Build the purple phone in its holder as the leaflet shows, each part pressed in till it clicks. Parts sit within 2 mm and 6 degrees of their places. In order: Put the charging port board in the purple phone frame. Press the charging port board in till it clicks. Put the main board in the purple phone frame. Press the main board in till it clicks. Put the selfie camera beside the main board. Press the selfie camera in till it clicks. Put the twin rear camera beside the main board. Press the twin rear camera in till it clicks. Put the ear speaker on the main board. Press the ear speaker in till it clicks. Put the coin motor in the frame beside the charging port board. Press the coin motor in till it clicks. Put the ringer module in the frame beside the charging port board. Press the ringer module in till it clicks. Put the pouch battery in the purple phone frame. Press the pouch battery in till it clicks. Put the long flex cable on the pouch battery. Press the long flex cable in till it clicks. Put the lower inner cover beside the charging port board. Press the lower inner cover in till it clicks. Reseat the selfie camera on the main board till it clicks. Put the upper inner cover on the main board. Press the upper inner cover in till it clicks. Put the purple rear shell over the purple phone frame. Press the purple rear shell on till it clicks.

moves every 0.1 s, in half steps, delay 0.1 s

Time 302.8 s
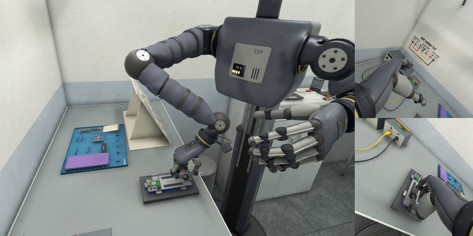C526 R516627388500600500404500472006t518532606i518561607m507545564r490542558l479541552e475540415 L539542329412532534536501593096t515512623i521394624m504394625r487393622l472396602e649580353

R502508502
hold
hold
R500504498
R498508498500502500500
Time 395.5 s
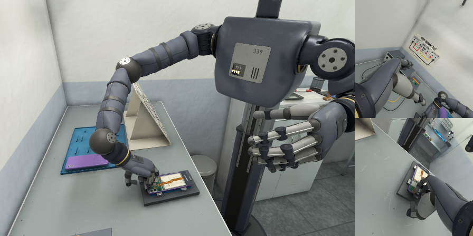C526 R478631383500600500596500528017t517524606i517568608m507544574r490540566l479539559e458550443 L539542329412532534536501593096t515512623i521394624m504394625r487393622l472396602e649580353

R500512502
R500514502
R498516502i499502502
R498516502i499503503
R498516502
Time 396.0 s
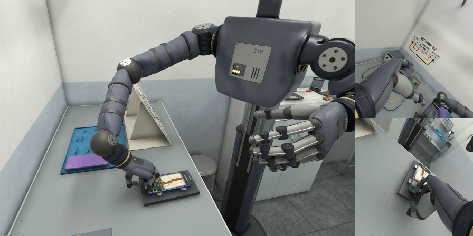C526 R478632383501600500596499528015t517525606i518568605m507543574r490540567l479539560e459551442 L539542329412532534536501593096t515512623i521394624m504394625r487393622l472396602e649580353

hold
hold
Ri499504504
R498512502t500493500i498513505
R498506502t499490501i497518506
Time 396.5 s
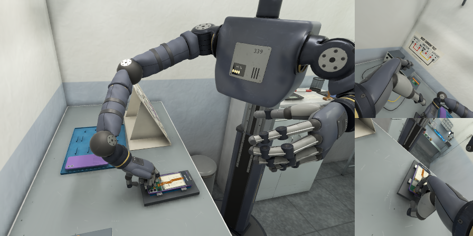C526 R478632383501600500596499528017t517524606i517568605m507543574r490540567l479539560e459551442 L539542329412532534536501593096t515512623i521394624m504394625r487393622l472396602e649580353

R500498502i497520506
R510488503i497519505
R524484506i498515504
R540486507i499504500e491486507
R553492509i501493498
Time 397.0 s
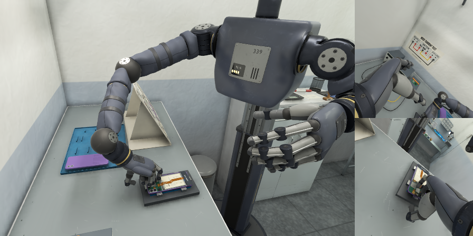C526 R482629384500600500596500528036t516515607i514590611m507543574r490540567l479539560e457549444 L539542329412532534536501593096t515512623i521394624m504394625r487393622l472396602e649580353

R557496509i501490497
R553498509i501492498
R544496508
R530498507i500498500
R512498503
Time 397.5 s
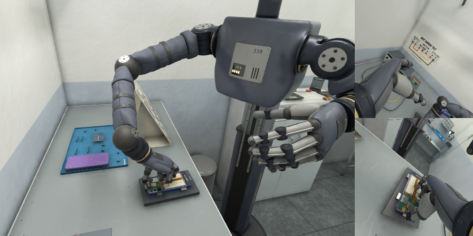C526 R495628386500600500596500528031t516515607i516580608m507543574r490540567l479539560e457548445 L539542329412532534536501593096t515512623i521394624m504394625r487393622l472396602e649580353

R502500500
hold
hold
R494480501
R483462507498500502500
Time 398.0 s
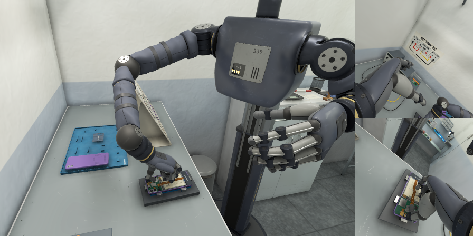C526 R495628386500600500596500528031t516515607i516579608m507543574r490540567l479539560e456548445 L539542329412532534536501593096t515512623i521394624m504394625r487393622l472396602e649580353

R452454516490500505500
R423458528479500510500
R404470538468504521500
R398484546459506533500
R395492551460510541500
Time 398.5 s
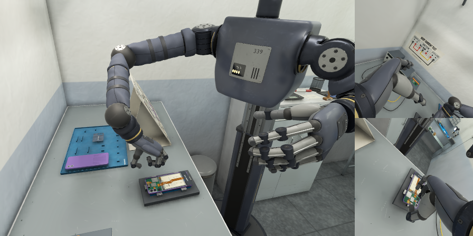C526 R477618392487597481595517524031t516515607i516579608m507543574r490540567l479539560e448538467 L538542329412532534536501593096t515512623i521394624m504394625r487393622l472396602e649580353

R399498554466512541500
R403500556481510537500
R403502560496508528500
R404502566506504521500e506482551
R410504573515502513500e505480539
